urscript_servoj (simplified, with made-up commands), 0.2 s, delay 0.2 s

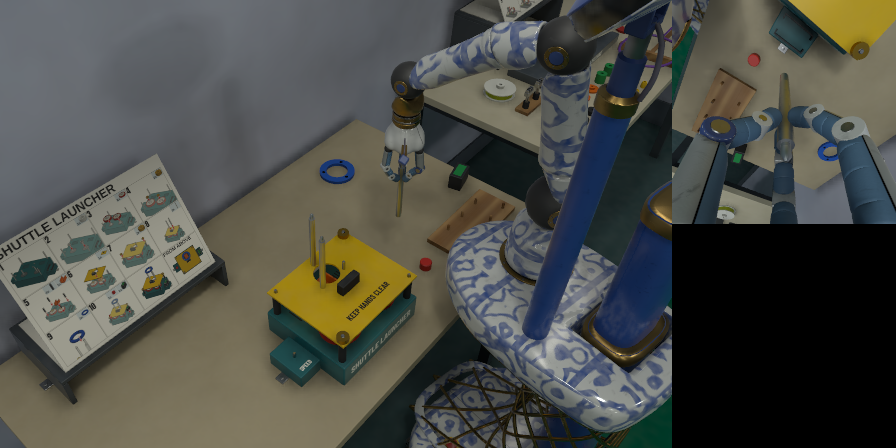R joints -50 4 -31 123 1 54 3, 380 113 1066, 1 -2 -100, 96 27 0, 8, tips 0 -11 146, 11 6 146, -12 6 146. Torso joints 586. Base. Camera -418 936 2022, 56 -44 -70, -62 -78 0
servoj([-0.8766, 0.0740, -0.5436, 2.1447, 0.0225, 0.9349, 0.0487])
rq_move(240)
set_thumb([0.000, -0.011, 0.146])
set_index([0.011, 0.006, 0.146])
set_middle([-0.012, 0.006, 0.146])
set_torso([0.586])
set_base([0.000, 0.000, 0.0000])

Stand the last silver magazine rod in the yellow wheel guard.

servoj([-1.0840, 0.2016, -0.4941, 1.9955, 0.0974, 0.9675, 0.2784])
rq_move(255)
set_thumb([0.000, 0.001, 0.140])
set_index([-0.004, -0.002, 0.137])
set_middle([0.003, -0.002, 0.137])
set_base([0.000, 0.000, 0.0001])
